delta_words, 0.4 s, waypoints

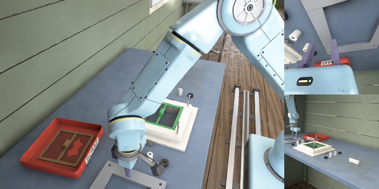R -35 528 360, 1 100 0, -38 0 -92, 45. Base. Camera 585, 0 58 81, 100 0 0

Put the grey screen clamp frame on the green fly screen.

R right 2 down 41 away 4 B500500500
